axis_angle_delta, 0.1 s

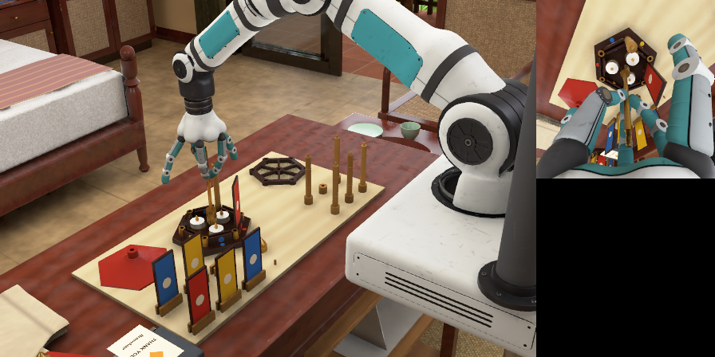R 692 -71 179, -3 0 -100, -95 30 3, 2, tips 0 -8 146, 89 -29 145, 6 8 147, -5 7 146, -89 -29 145. Base. Camera -240 844 875, 56 -68 -49, -78 -62 -4

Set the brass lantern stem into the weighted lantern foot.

position: 0.0 0.1 -0.3; gripper: 1.2; thumb: 0.1 2.2 -1.6; index: 0.1 0.0 0.0; middle: -1.6 -1.9 -1.8; ring: 1.5 -1.6 -1.6; little: 0.0 0.0 0.0
